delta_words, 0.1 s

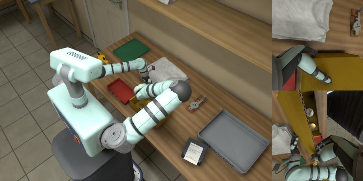R -15 996 813, 11 27 96, -42 89 -20, 11, tips 13 27 105, 17 52 105, 3 48 106. L 55 1159 911, 18 44 -88, -23 -85 -47, 81, tips 13 11 103, 18 -88 105, 4 -90 106. Base. Camera 1269, -3 78 62, 100 4 0

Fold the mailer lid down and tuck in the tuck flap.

R left 4 down 4 near 3 tipaway 1 tipright 2 close 9t500505500i500496500m500494500 L down 1 near 1 tipaway 0t500499500i500499500m500500500 B500500500
